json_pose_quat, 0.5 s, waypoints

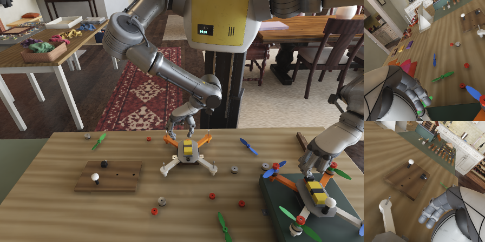R 396 -51 953, 2 2 -100, 36 -93 -1, 45, tips 14 20 134, 26 81 136, 7 81 135, -11 43 71. L 496 396 1039, 1 0 -100, -77 64 -1, 31, tips 15 -27 134, 25 -74 135, 7 -74 135, -11 -44 71. Base. Camera 1029 220 1532, -74 -31 -59, -37 93 -3
{"right": {"position": [0.396, -0.051, 0.953], "rotation": [0.007, -0.983, -0.184, -0.010], "gripper": 0.045, "thumb": [0.014, 0.020, 0.134], "index": [0.026, 0.081, 0.136], "middle": [0.007, 0.081, 0.135], "ring": [-0.011, 0.043, 0.071]}, "left": {"position": [0.496, 0.396, 1.039], "rotation": [0.003, -0.422, 0.906, -0.002], "gripper": 0.031, "thumb": [0.015, -0.027, 0.134], "index": [0.025, -0.074, 0.135], "middle": [0.007, -0.074, 0.135], "ring": [-0.011, -0.044, 0.071]}, "base": [0.000, 0.000, 0.000]}

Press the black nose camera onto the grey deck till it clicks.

{"right": {"position": [0.397, -0.052, 0.952], "gripper": 0.046, "index": [0.026, 0.082, 0.135], "middle": [0.007, 0.082, 0.135], "ring": [-0.011, 0.044, 0.071]}, "left": {"thumb": [0.014, -0.027, 0.134], "index": [0.025, -0.073, 0.135], "middle": [0.007, -0.075, 0.135], "ring": [-0.011, -0.044, 0.070]}}
